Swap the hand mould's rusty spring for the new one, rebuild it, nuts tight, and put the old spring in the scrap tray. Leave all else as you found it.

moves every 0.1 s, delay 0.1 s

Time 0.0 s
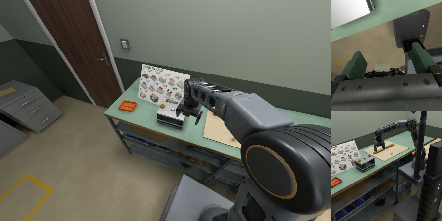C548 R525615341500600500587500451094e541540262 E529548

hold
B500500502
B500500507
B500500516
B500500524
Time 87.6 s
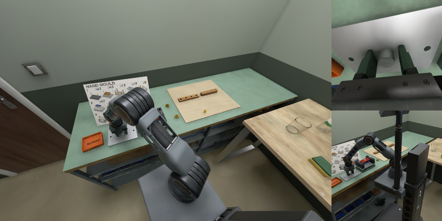C548 R421669350500600500594500533046e471563312 E472548

R500496500
R500490500
R501480500500499500500
R502469500500498500500
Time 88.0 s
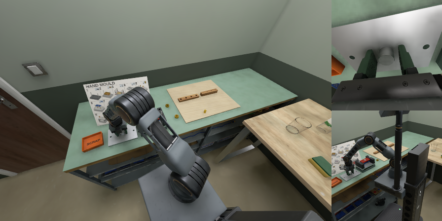C548 R421667350500600500594500533046e472562311 E472548

R504461502500496500500
R507458503500494500500
R512458505500489500500
R518460507500484500500
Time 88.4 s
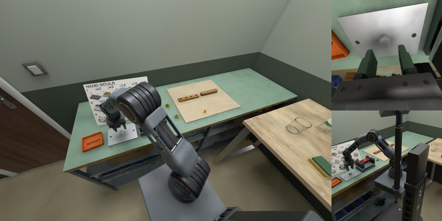C548 R423651351500600500592500539046e479554307 E472548

R526465510500477500528
R537470513500467500500
R546478516500459499500
R550489519500454499500
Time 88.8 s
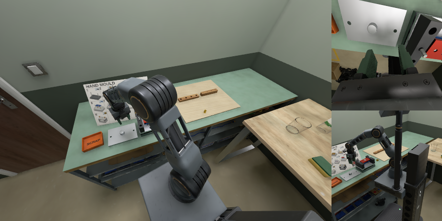C548 R435635355499600500572500569046e490546303 E472548

R552499520500451500500
R553504519500451500500
R549509517500456500500
R541516515500463499500
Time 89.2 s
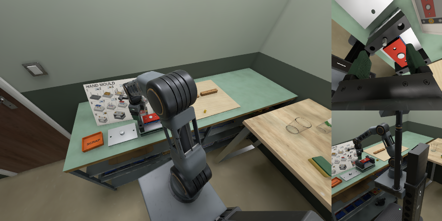C548 R457632363499600500508500600074e500542302 E472548

R529518511500474499500
R515516506500487500500
R506512502500495500500
hold
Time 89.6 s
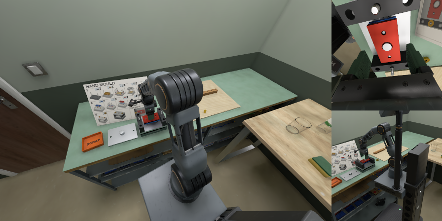C548 R471639368499600499468501595074e503543305 E472548

R500501500
hold
hold
R500506500
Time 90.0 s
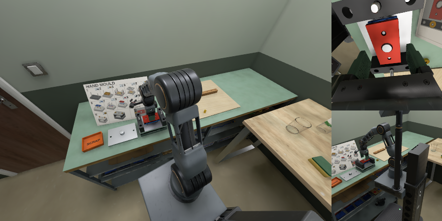C548 R471641368500600499467500594074e503543306 E472548

R500512500
R500518500
R500522500
R500520500
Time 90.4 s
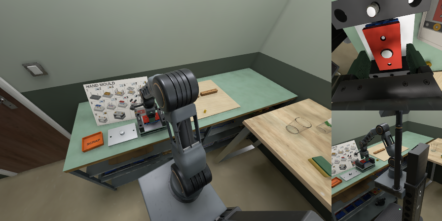C548 R471647368500600499467501594074e502545308 E472548

R500514500
R500507499
hold
R500500500
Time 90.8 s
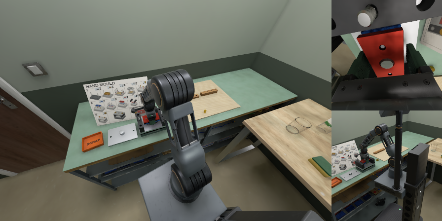C548 R471652368500600499467500594074e500547312 E472548

R500500500500500500473
hold
hold
hold
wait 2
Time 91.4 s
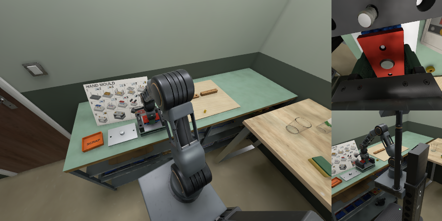C548 R471652368500600499467500594058e500547312 E472548

hold
hold
R500495500
R500490500
R500484500
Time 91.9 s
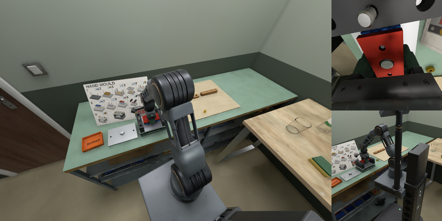C548 R471652368500600499467501594058e500546311 E472548

R500480500
R500476500
R500473501
R500470501
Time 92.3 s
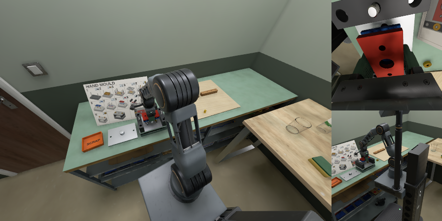C548 R471645368500600499467500594058e502544307 E472548

R500469500
R500476500
R500485500
R500493501
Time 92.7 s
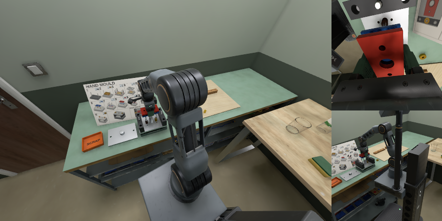C548 R471631368500600500467500594058e505541302 E472548

hold
hold
R505499501
R512499504
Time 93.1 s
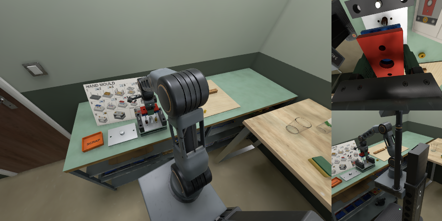C548 R471630368500600499467500594058e505541302 E472548

R521499507
R527499509
R529498510
R527499510
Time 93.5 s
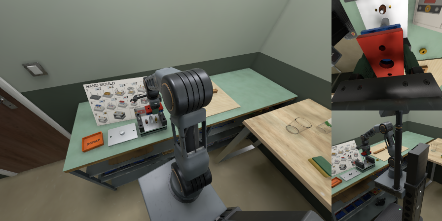C548 R479630371500600499467501594058e508541302 E472548

R520504507
R513510504
R506518502
R502523501
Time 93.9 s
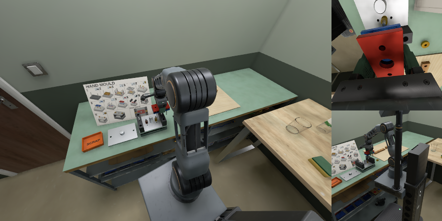C548 R489632374500600499467500594058e510541304 E472548

R501522500
R500519499
R500514499
R500508500
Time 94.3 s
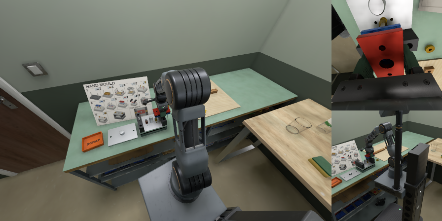C548 R489641375500600499467501594058e509543309 E472548

R500503500
hold
hold
R500500500
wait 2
R500502500500500500516
hold
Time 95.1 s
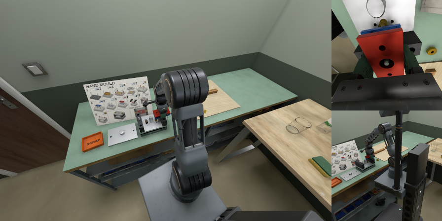C548 R489645375500600499467501594058e508544310 E472548

hold
hold
hold
hold
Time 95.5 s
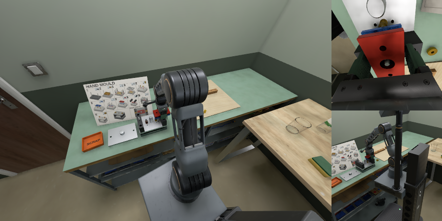C548 R489645375500600499467501594074e508544310 E472548

R500497500
R500491500
R499482500
R499474500
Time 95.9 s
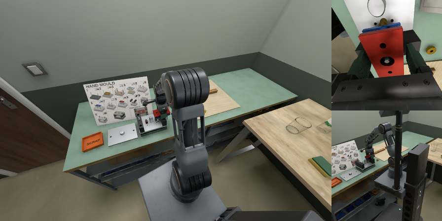C548 R489643374500600499467501594074e509544309 E472548

R492474497
R480481493
R466489489500500500460
R455497485
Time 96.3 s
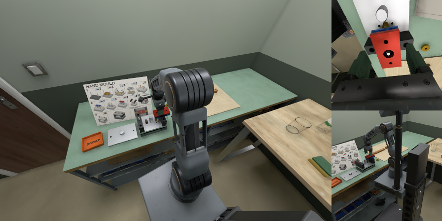C548 R485633373500600499467501594074e509541304 E472548

R455507484
R462517486500500500500
R474520491
R487518496
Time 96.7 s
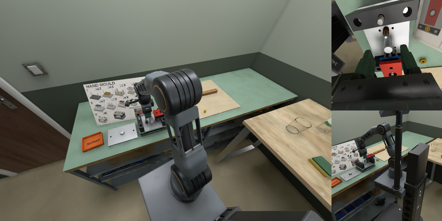C548 R465637366501600500467501594049e502542304 E472548

R497512499
R500505500
hold
hold
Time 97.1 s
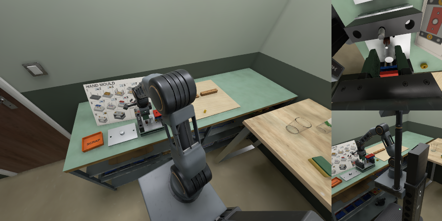C548 R463641366500600500467500594034e500544306 E472548

R501504500
R501509500
R500516500
R500521500
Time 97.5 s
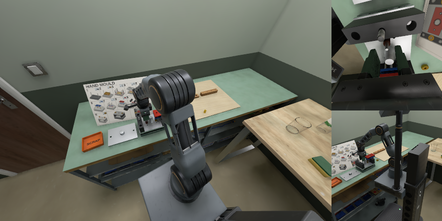C548 R463644366500600500467500594034e499544307 E472548

R500523500
R500522500
R500517499
R500511500
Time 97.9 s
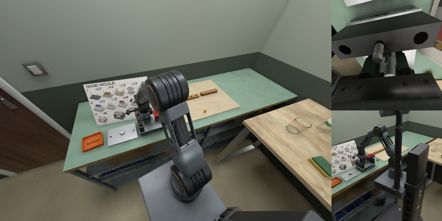C548 R463654365500600499467501594034e497548311 E472548

R500505500
hold
hold
R500500500500500500477
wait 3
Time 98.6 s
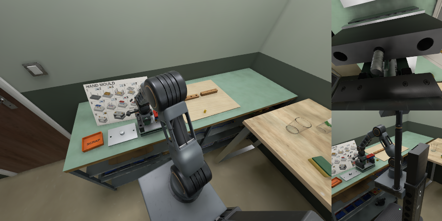C548 R463656365500600500467500594034e496549313 E472548

hold
hold
hold
hold
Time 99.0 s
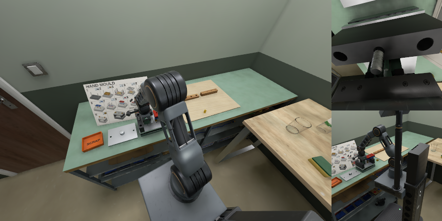C548 R463656365500600500467500594017e496549313 E472548

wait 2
R500494500
R500486500
R500473500
R500464500
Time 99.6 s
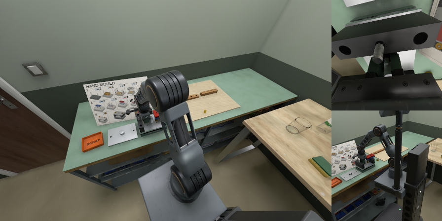C548 R463653365500600500467500594017e497547311 E472548

R500462500
R503466501
R513474505
R525481509
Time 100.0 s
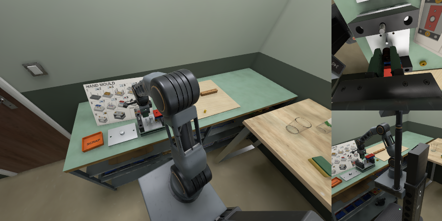C548 R464636366500600500467500594017e501543304 E472548

R536488512
R543494514
R548498516
R552500517
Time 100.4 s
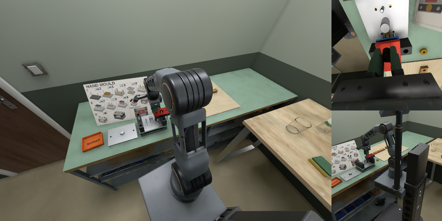C548 R481631371500600499467500594017e507541302 E472548

R555502517
R555503517
R554504518
R554505518
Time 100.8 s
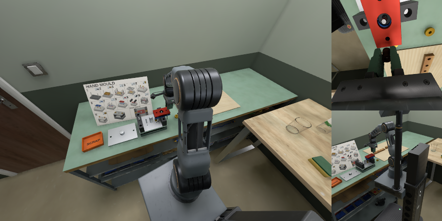C548 R505632379500600499467501594017e514541305 E472548

R555507518
R554509518
R554512518
R552515517
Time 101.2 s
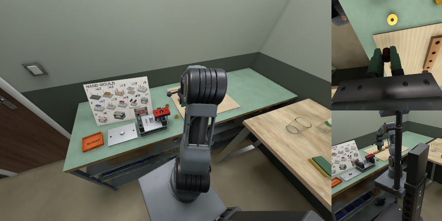C548 R529635386500600499467501594017e521544312 E472548

R549519516
R544522515
R538526513
R531530511501500500500
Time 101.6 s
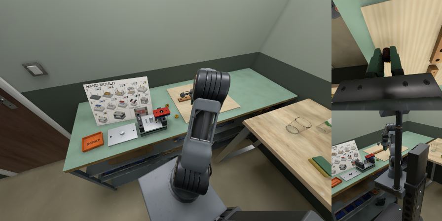C548 R550644393500600499467501594017e530551321 E472548

R523534508
R516536506
R508529504
R503519501
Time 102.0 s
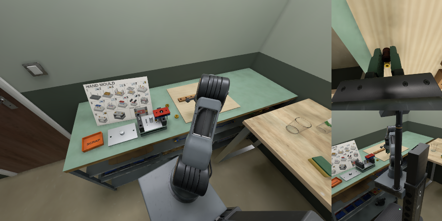C548 R559658396500600499467500594017e537560329 E472548

R501509500
R500503500
hold
hold
R499503500
